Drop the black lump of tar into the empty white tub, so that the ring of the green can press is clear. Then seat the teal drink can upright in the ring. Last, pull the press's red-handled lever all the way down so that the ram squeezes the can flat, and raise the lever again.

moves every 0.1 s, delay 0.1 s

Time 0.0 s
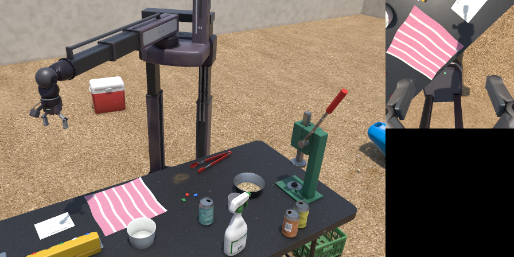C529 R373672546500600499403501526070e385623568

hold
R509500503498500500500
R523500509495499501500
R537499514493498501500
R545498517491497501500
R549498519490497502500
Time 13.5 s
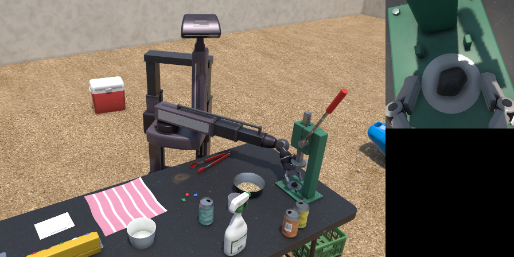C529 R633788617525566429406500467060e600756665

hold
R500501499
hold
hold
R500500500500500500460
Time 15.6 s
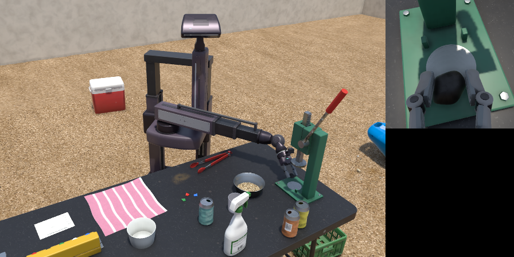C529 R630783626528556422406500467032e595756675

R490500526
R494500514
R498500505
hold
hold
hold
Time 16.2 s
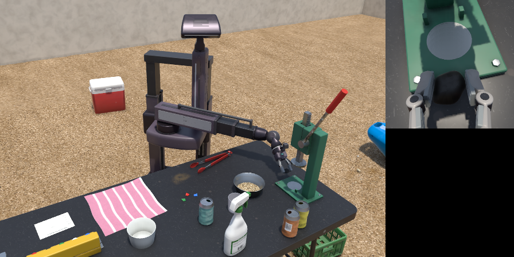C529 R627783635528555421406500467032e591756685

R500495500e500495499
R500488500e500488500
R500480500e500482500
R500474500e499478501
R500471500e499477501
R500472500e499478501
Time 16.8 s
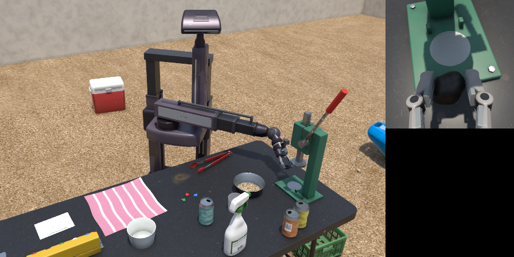C529 R627776635528555421406500467032e591749686

R500473499e499478500
R500474499e499478500
R500475500e499478500
R500479500e500478499
R500487500e500484498
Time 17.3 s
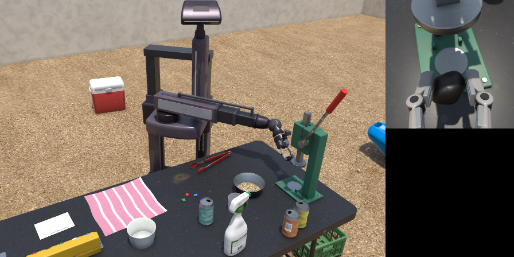C529 R627763635528554421406500467032e591736686

hold
R500500500
hold
hold
R486500494501501500500
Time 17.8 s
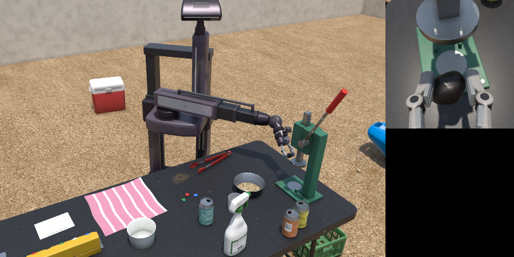C529 R627759635528555421406500467032e591732685

R471501487501502500500
R460502481501503500500
R456503478501503500500
R453502478502504501500
R452501478502504501500
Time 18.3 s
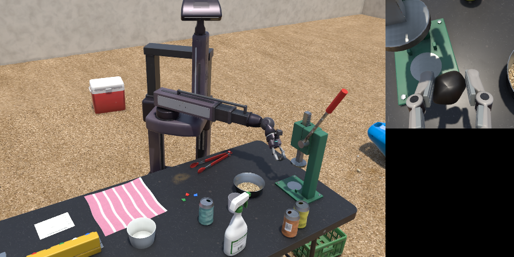C529 R612760628525557422405501470032e578733680

R452502478501504500500
R452503477501504500500
R452502477502504501500
R452501477502504501500
R452502478501504501500
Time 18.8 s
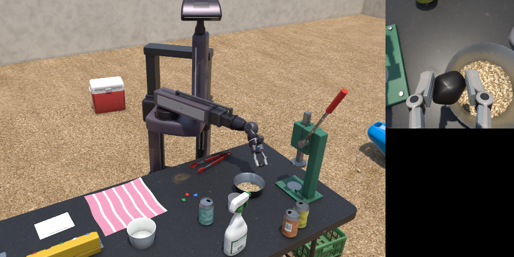C529 R585761616519559422403501477032e557732671

R452503477501504501500
R453502476502504500500
R453502476502504500500
R453502476502504501500
R454503475502504501500
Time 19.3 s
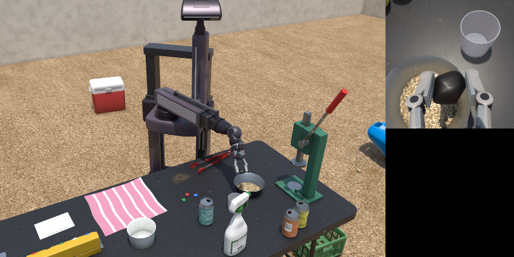C529 R560763603513562423401501483032e537732661

R455502473502504501500
R455502473502504500500
R455503472502503500500
R456503471503503501500
R457503470503503501500
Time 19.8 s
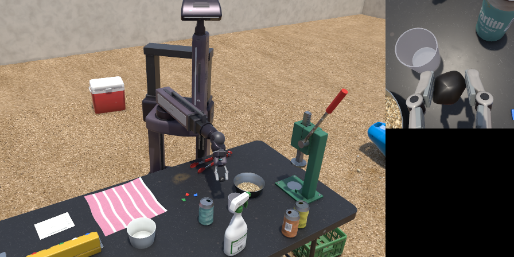C529 R535764589508565424401501490032e519732649

R457503470503503501500
R457503469503503500500
R458503469503503500500
R459503468503503501500
R459503467503503501500
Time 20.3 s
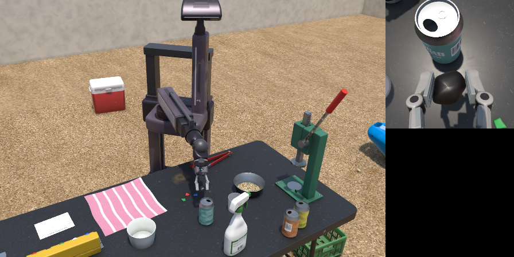C529 R511766573504569428400501495032e502732633

R460504466504503500500
R461504466504503500500
R461504465503502500500
R461503465503502500500
R460504465504502501500
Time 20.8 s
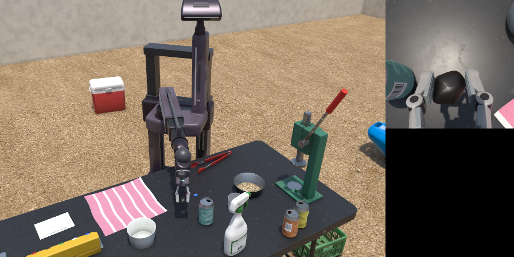C529 R490768555501573432400501499032e486732613

R461504466504502501500
R462503466503503500500
R463503467503503500500
R467503471503502500500
R474502477502501500500
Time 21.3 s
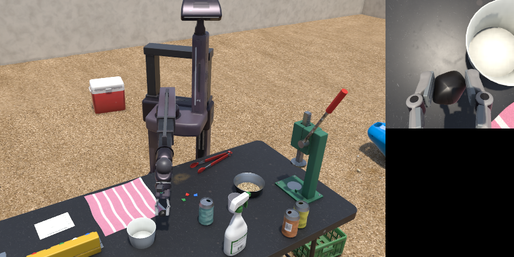C529 R468770536498577437400500503032e470732593

R486501488501501500500
R495500496
hold
hold
R493501494501500500500
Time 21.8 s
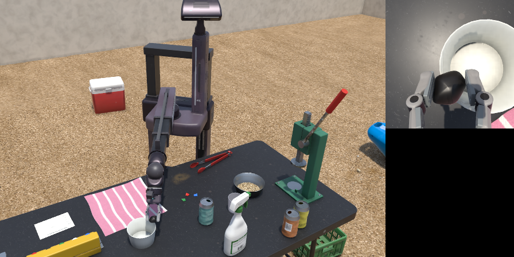C529 R461771530497579438400500505032e464732585

R484501488
R479502484502501500500
R479501484
R481501485502501501500
R484501488
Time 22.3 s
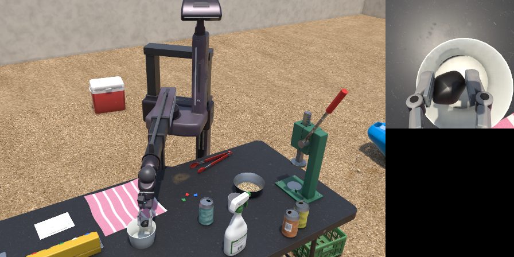C529 R452772523497580440400500506032e457732579

R491500494501501500500
hold
R499500500
hold
hold
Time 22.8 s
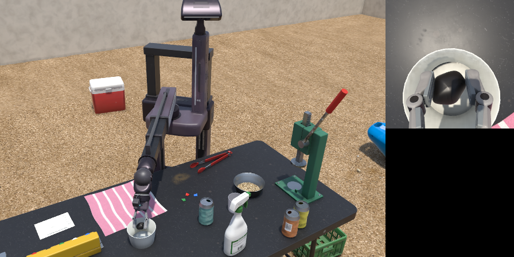C529 R449772521496581442400500507032e454732575

R501505500e500505501
R501513500e500514501
R500521500e500520500
R500526500e499522498
R500529500e499523497
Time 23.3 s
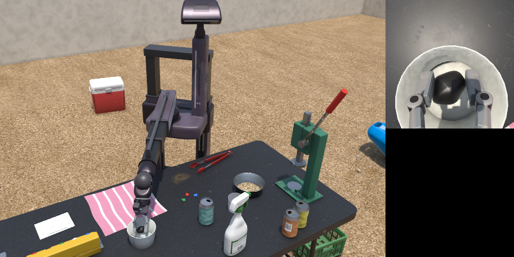C529 R449778521496581442400500507032e454737575

R500528500e500522497
R500525500e500522500
R500518500e500520503
hold
hold
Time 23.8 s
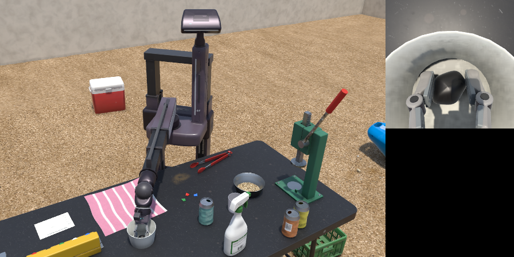C529 R449790521496581442400500507032e454749575

hold
hold
hold
R500500500500500500513
hold
hold
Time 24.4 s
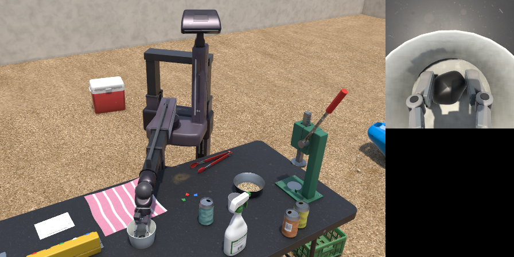C529 R449789521496581441400500507034e454750575

hold
hold
hold
R500499500
R500494500e500494501
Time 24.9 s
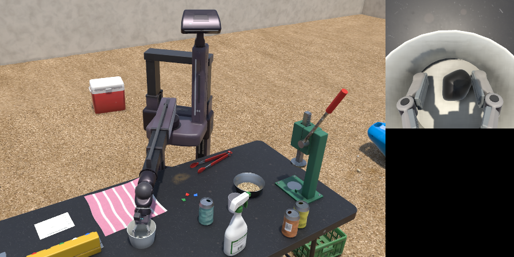C529 R449789521496581441400500507045e454750575

R500485500e500485500
R500477500e500479501
R500473500e500477503
R500472500e500477503
R500473500e500478502
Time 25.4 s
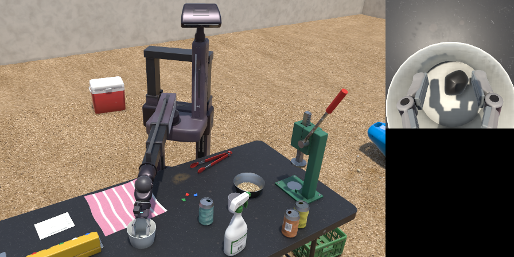C529 R449780521496580441400500507045e454742575

R500478500e499478499
R500487500e499485498
hold
hold
hold
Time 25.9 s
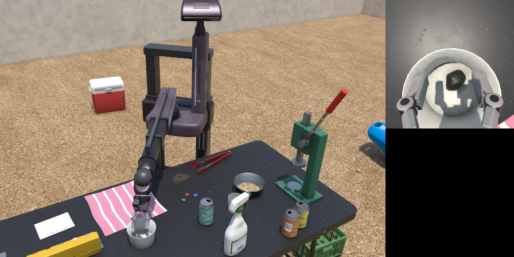C529 R449773521496581442400500507045e454733575

hold
R510497509497498500525
R522494518495497500500
R531492526493496500500
R536491528492495500500
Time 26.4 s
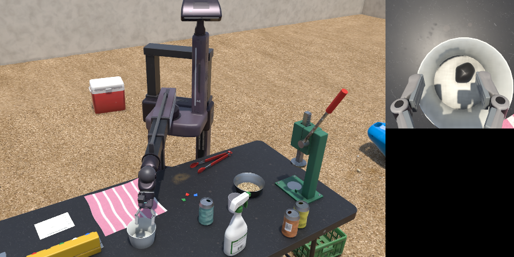C529 R455771526498578437400500504058e457733580

R538491530492495500500
R538490531492495499500
R538490531492495499500
R538489530491494499500
R538489530491494499500
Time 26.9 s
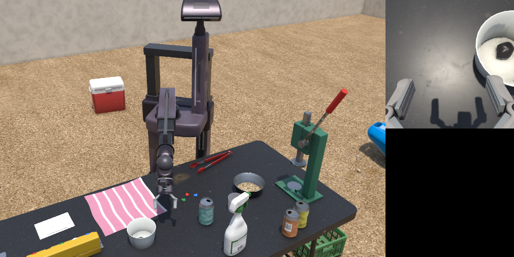C529 R476766542504568426400500495070e472733601

R538489531492494499500
R539488531492494499500
R538488530492493499500
R537488529492493498500
R536488528492494498500
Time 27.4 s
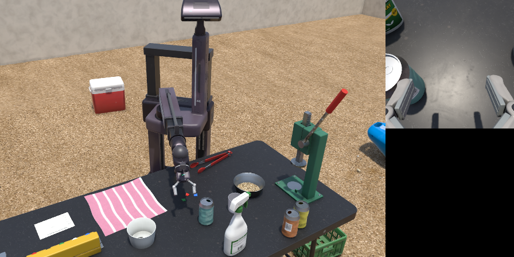C529 R496760558514555418401500483070e485733622

R532489526493494499500
R527491522494495499500
R523492518495496499500
R519494515496496499500
R511496508
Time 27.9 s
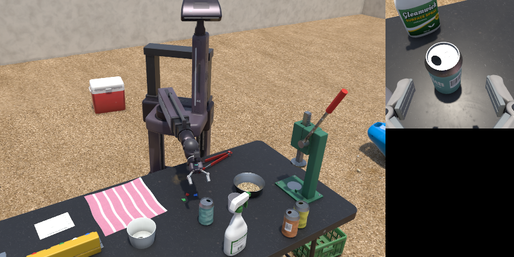C529 R512755571522545414403500475070e494733637

hold
R500500500
hold
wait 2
R500501500
R500507500e500507500
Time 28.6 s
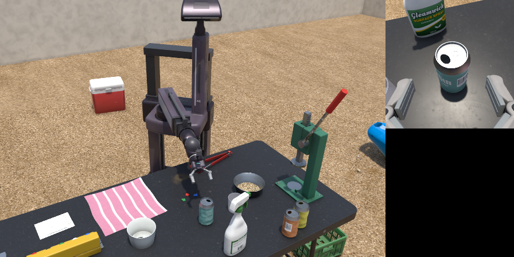C529 R513755572524544413404500473070e496733639

R500515500e500516500
R500523499e500521499
R500528499e500522498
R500528500e500523499
R500526500e500522500
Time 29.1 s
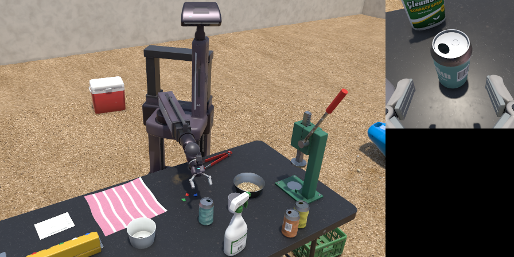C529 R513763572524545414404500473070e496741638

R500525500498500499500e500522500
R500525500e500522500
R500526500e500522500
R500524500e500522500
R500520500e500522501
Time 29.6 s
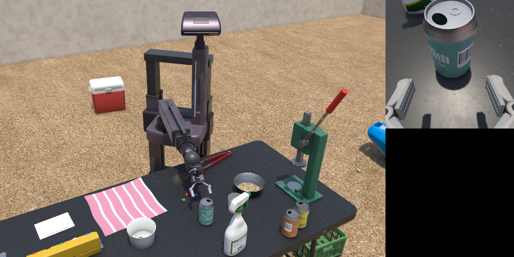C529 R513776572524545414404500473070e496754638

R500512500e500515502
hold
hold
hold
hold
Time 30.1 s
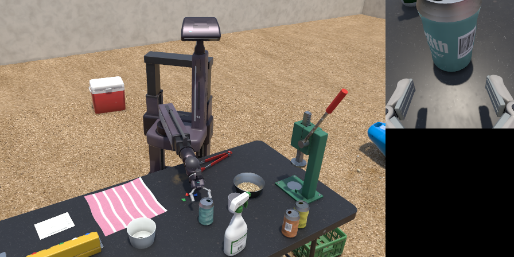C529 R513781572524544413404500473070e496760639

R501500491
R503500482
R506500475
R507500473
R507500474
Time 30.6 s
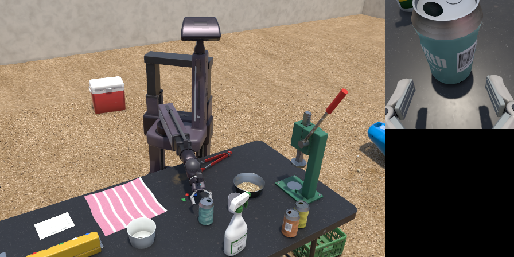C529 R515781565524544413404500473070e497760632

R507500476
R506499480
R504500484
R502500491
hold
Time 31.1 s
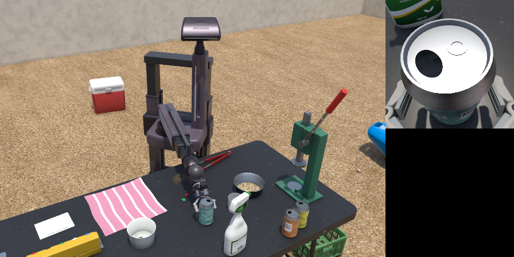C529 R518781553524544413404500473070e500760620

hold
hold
R500500498
R500500496
hold
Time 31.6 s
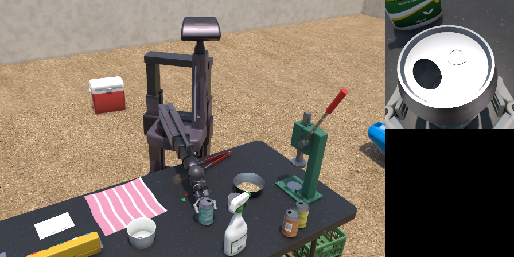C529 R518781552524544413404500473070e501760619

R500500499
hold
hold
R500500500500500500492
hold
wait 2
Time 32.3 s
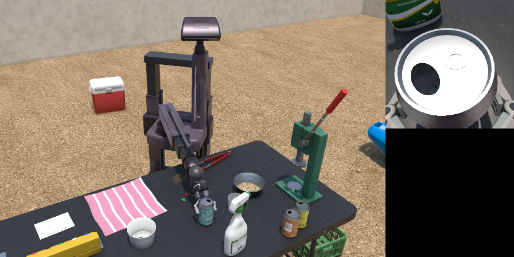C529 R518781552524544413404500473065e501760619

hold
R500500499500500500496
hold
hold
hold
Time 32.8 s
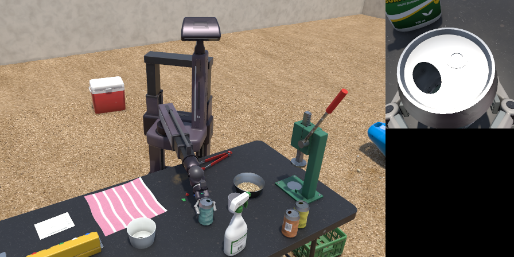C529 R518781552524544413404500473064e501760619

R500498500
R500492500e500492500
R500483500e500484500
R500476500e500479501
R500471500e500477502
R500470500e500477502
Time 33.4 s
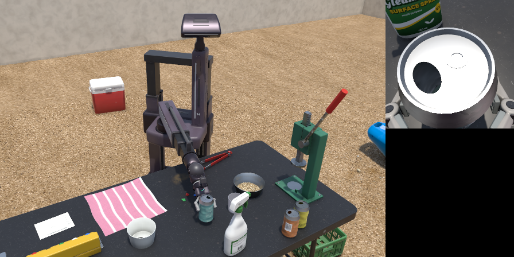C529 R518775552524544413404500473064e501754619

R500472500e500478501
R500474500e500478500
R500477500e500478500
R500483500e501480498
R500491500
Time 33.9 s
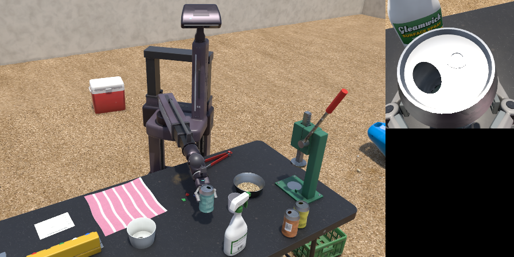C529 R518762552524543413404500473064e501741619

hold
hold
R510499512
R521498525499500500500
R528498535
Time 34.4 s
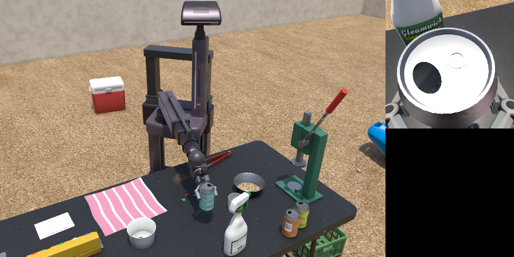C529 R520760553524544413404500473064e502739620

R531499538
R534499540499500499500
R536498540
R538499539499499500500
R539499537
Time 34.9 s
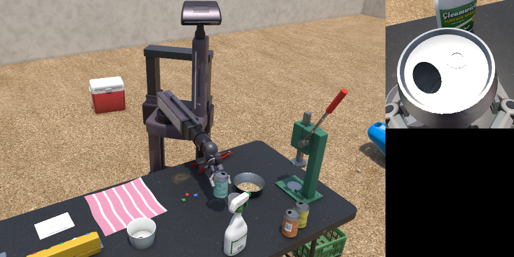C529 R537759574524542413404500474064e515738640

R540499535499499500500
R541499534499499499500
R543499533
R543500533500498500500
R543500532500498500500
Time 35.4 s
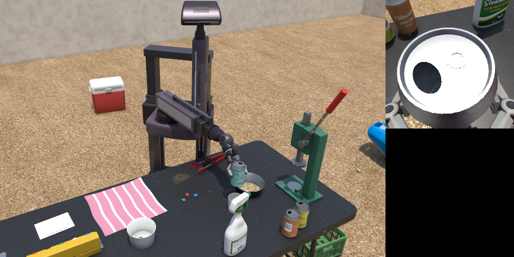C529 R559759593525541412404500473064e533738656

R544500532
R544500531499499500500
R544499530499498500500
R544499530
R545499531
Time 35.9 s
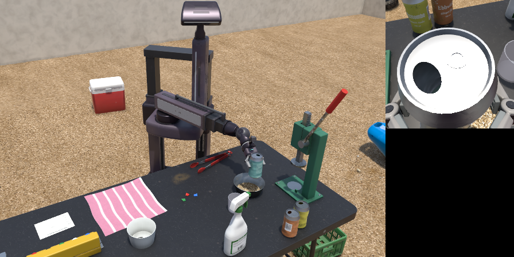C529 R583759610527540412405499470064e551739670

R545499531501498500500
R544499530500498499500
R543500530
R543500530500499500500
R539500527500498500500
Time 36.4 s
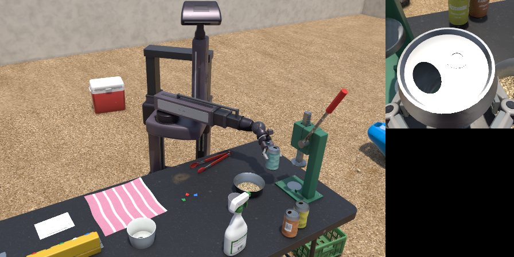C529 R607758626529540413405500468064e572739683

R533500523
R527500519500499500500
R522499515
R513500508
hold
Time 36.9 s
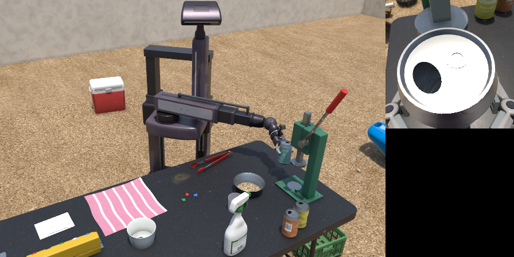C529 R624758638530540413406500467064e587739692

R500500500
hold
hold
R500504500e499505500
R500512500e499513500
R500521500e499519499
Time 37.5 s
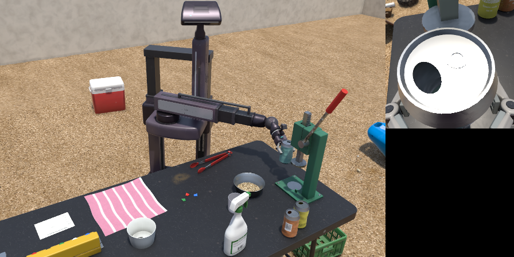C529 R625759639531540414406500467064e588739692

R500527499e500522499
R500528499e500523498
R500527500e500522499
R500525500e499522500
R500521500e499522501
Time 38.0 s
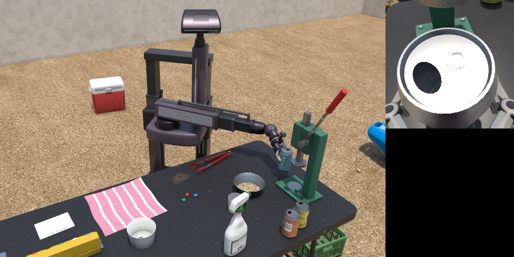C529 R625771639530541414406500467064e588751692

R500513500e499516501
hold
hold
hold
hold
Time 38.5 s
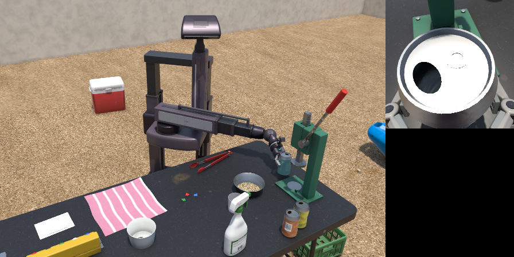C529 R625777639531540414406500467064e588757692

R500500498
R503500489
R508500479
R512500470
R513500465
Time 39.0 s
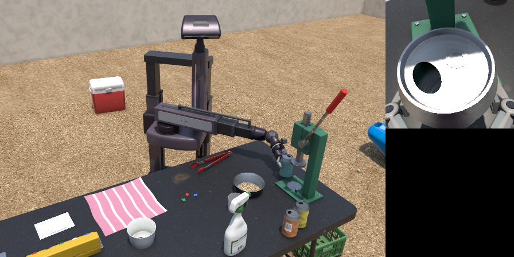C529 R628777633531540414406500467064e589757688

R513500463
R513500465
R510501473501500500500
R506503482502500501500
R502504491503500501500
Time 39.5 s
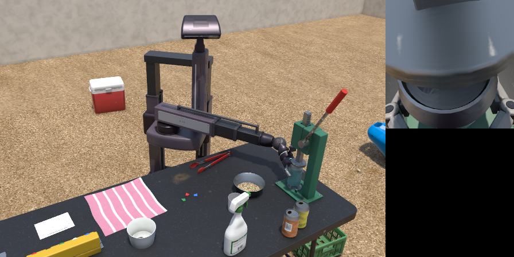C529 R634777616530541414406500467064e597757672

R501504498
hold
hold
R500501500500499500500
hold
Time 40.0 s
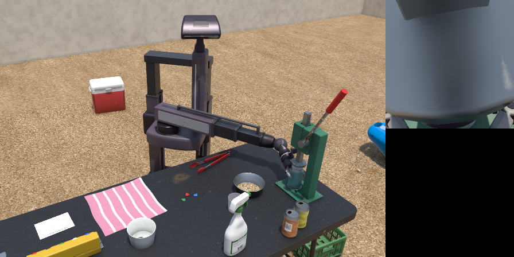C529 R634779614530543415406500466064e598757670

R499501500500500500500
R500500500500500500500
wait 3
R500500500500500500510
hold
hold
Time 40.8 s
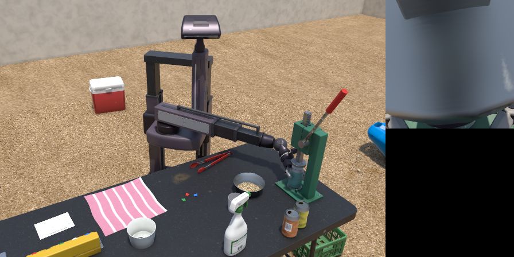C529 R634779614531544416406500466065e598757669

hold
hold
hold
R496499508
R493499518500501500500
R490499527
